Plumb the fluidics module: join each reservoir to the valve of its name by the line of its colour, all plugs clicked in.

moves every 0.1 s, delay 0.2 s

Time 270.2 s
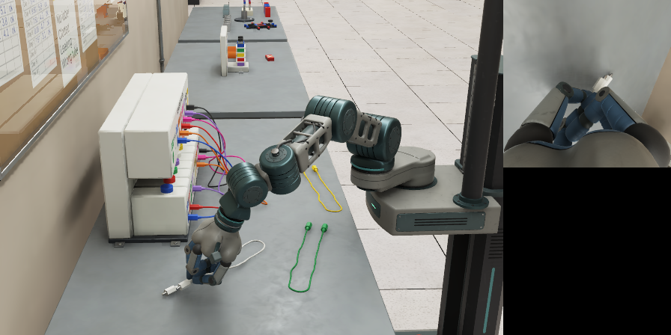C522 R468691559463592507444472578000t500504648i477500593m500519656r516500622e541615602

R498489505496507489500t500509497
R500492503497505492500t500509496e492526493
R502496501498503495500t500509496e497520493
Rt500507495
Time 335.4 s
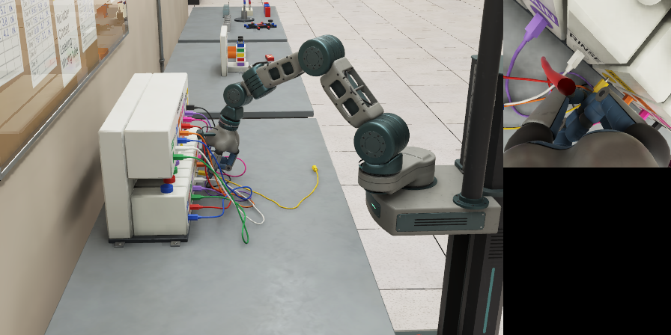C522 R467689704466594502505500600000t500505648i477500593m500520657r516500622e544593671

R492495499500500504500t500502499
R490497499
R490498500t500503499
Rt500504498
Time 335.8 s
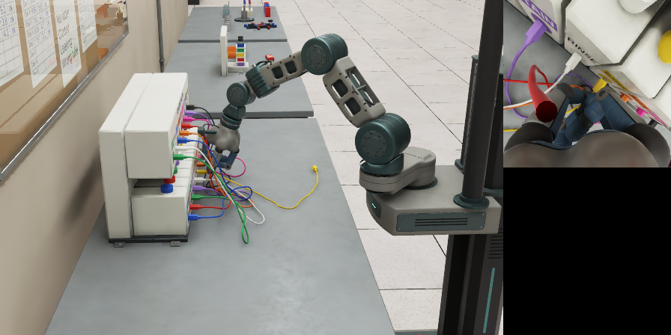C522 R467688704462593502506500600000t500505648i477500593m500520656r516500622e545593671

Rt500505497
Rt500505497
hold
hold
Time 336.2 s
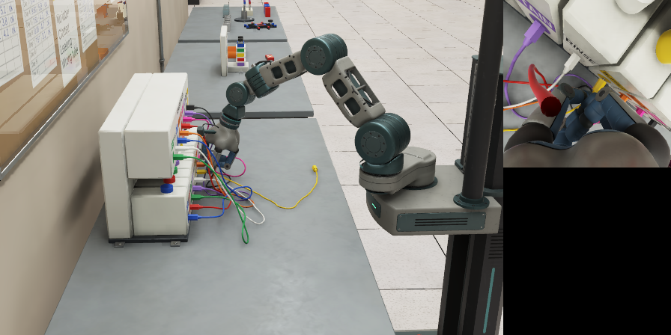C522 R466688704462593502506500600000t500505648i477500593m500520657r516500622e545593671

hold
R491498499
R488497498
hold
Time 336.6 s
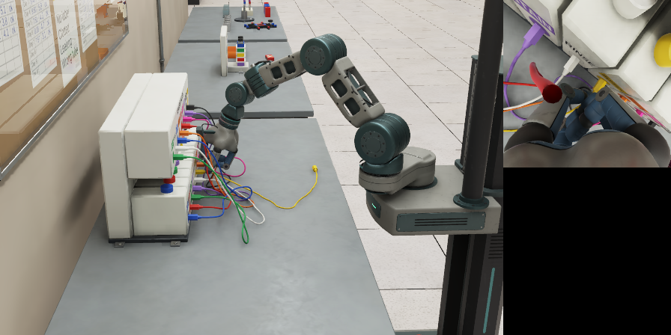C522 R466688704462593502506500600000t500505648i477500593m500520657r516500622e544593671

R489497499
R492498499
R496498499e503501498
R499498499e504501498
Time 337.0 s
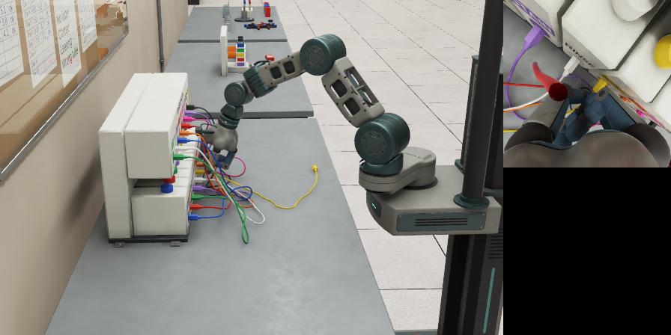C522 R466688704462593502507501600000t500505648i477500593m500520657r516500622e544593671

R502499500e504500499
R502499500t500501499
Rt500501498
Rt500501497
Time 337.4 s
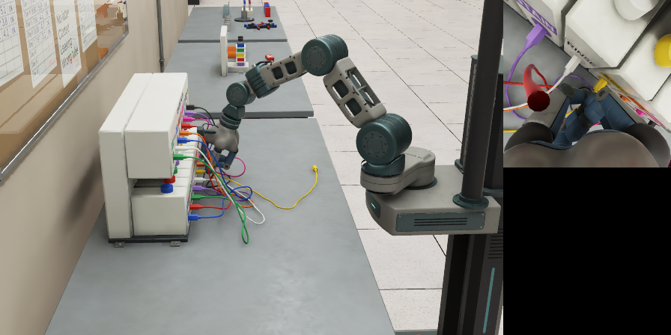C522 R466687703461592502506500600000t500506648i477500593m500521657r516500622e546593670

Rt500501498
Rt500501499
Rt500502500
Rm500498498
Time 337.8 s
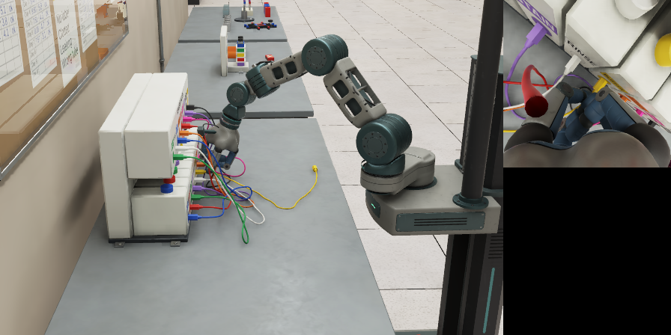C522 R466687704461592502505500600000t500504648i477500593m500520657r516500622e546593670

Rm500508499
Rm500508499
Rm500508499
Rm500505501
Rm500502502
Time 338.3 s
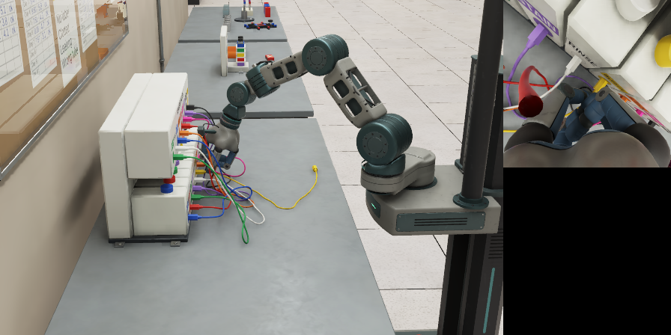C522 R466687703461592502505500600003t500505648i477500593m500527656r516500622e546593670

hold
Rm500499501
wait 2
R504495500
R509489500
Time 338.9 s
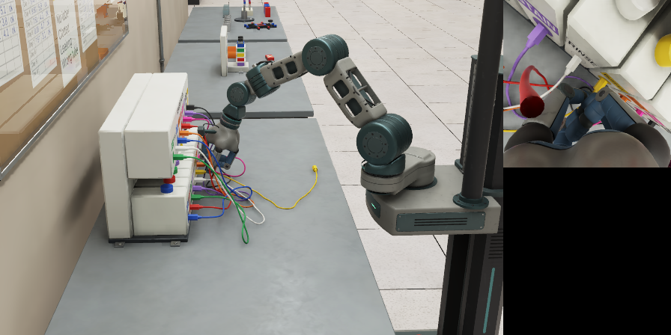C522 R466687703461592502505500600005t500505648i477500593m500528657r516500622e546593670

R518485500
R528486501
R539487501
R549488501
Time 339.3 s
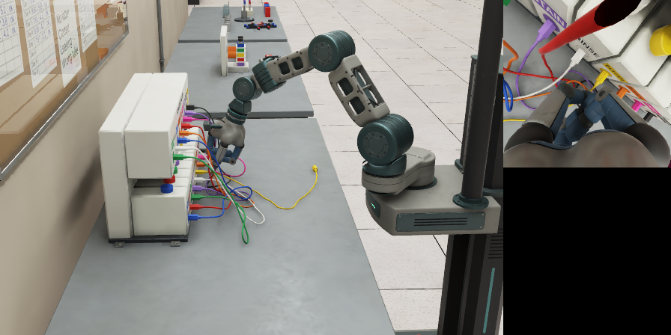C522 R474682704461592502505500600004t500505648i477500593m500528657r516500622e553589668

R553488502
R553488503499502498500
R551489506497509494500
R548491509495516490500
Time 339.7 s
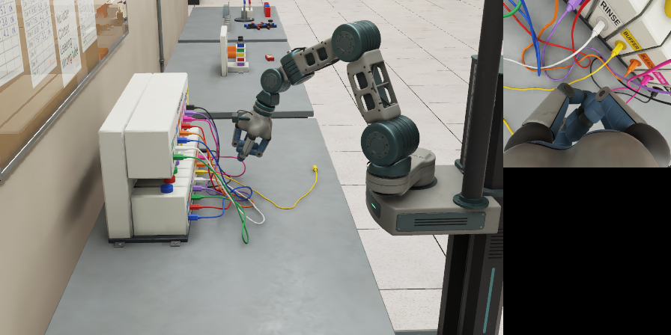C522 R496676704461592502507500600004t500505648i477500593m500528657r516500622e568581662

R540493512495522486500
R532496514496525484500
R526497515497527485500
R525499515498528485500
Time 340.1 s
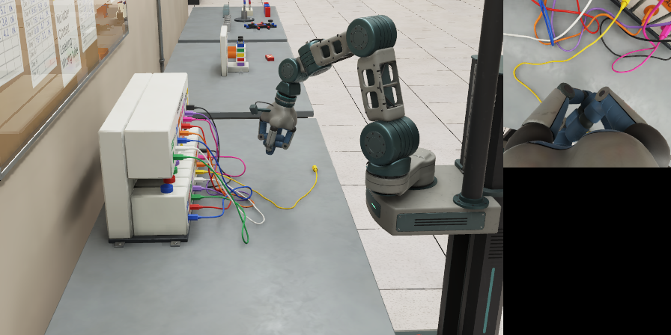C522 R514673709478597505536503593004t500505648i477500593m500528657r516500622e572579658

R524500516500528485500
R523503516501527485500e486508509
R522505517503527486500
R522508518505527486500
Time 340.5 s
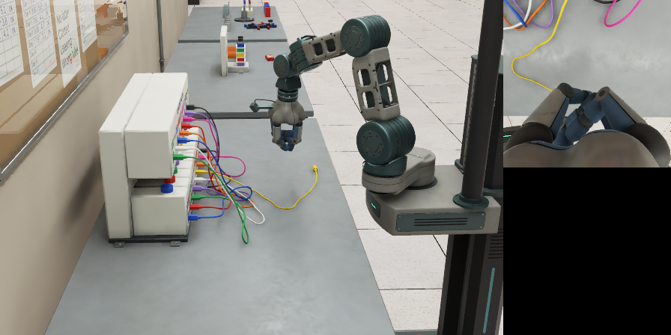C522 R525674715502600508569493572004t500505648i477500593m500528657r516500622e568580661

R520510520507527486500
R520512520509527486500
R520513520511527486500
R519514520511526487500
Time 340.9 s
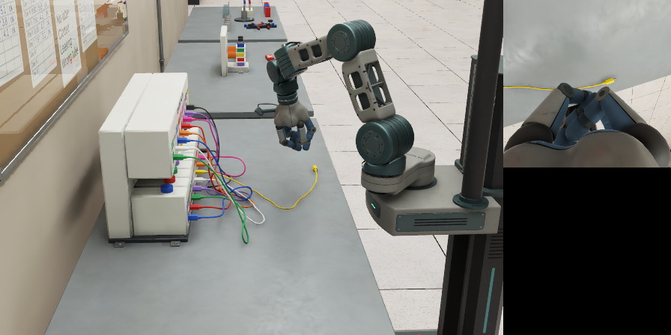C522 R535677723525596511588473538004t500505648i477500593m500528657r516500621e559584667

R517516518512523488500
R515518515511519490500
R509519509507511494500
R503517504
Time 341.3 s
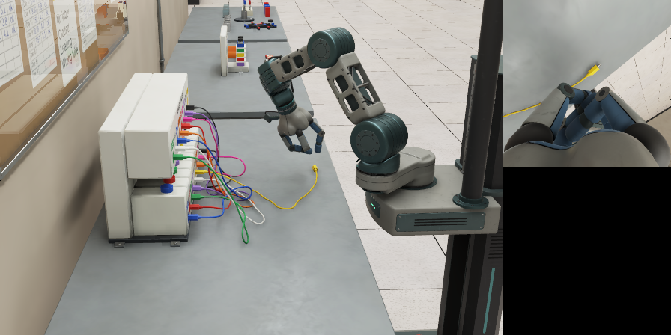C522 R544684731545588513589454501004t500505648i477500593m500528657r516500621e548591675

R500511501
R499505499
hold
hold
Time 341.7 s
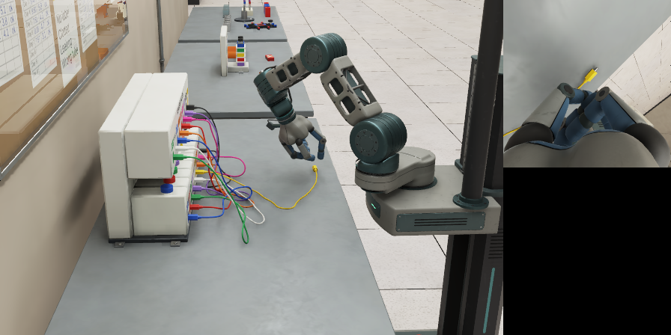C522 R544689732547587514588453497004t500505648i477500593m500528657r516500621e545593677

hold
R500505500r507500486
R500511499
R500516499
R500519499
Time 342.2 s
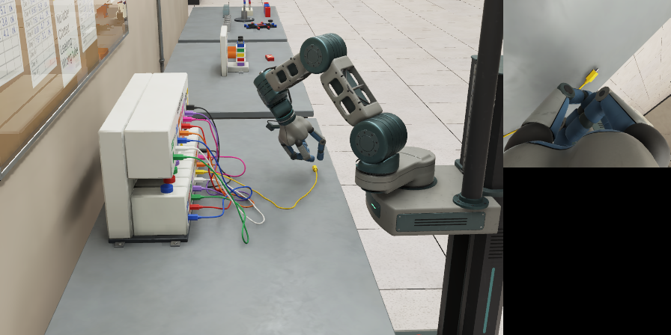C522 R544691732547587514588453497004t500505648i477500593m500528657r516500622e545594677

R500518499
R500514499
R500510500
R500506500
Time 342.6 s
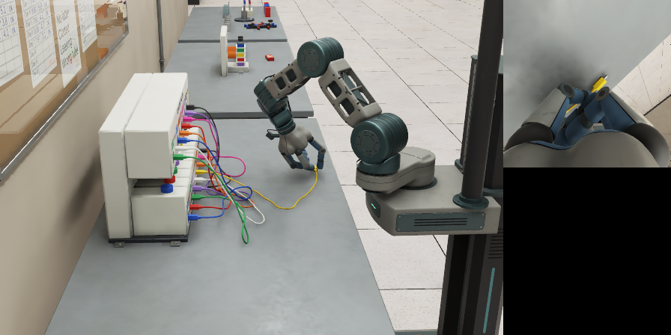C522 R544698731548587514588452497004t500505648i477500593m500528657r516500622e543597679

hold
R500501500
hold
hold
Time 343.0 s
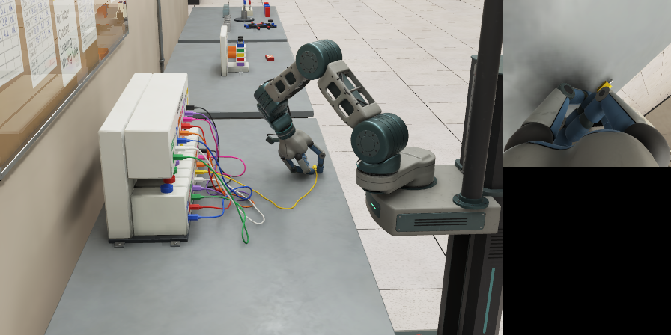C522 R544700731547587514588453497004t500506647i477500593m500528657r516500622e543598680

Rt500499501m500493501
Rm500486495
Rt500498501m500484493
Rm500484493
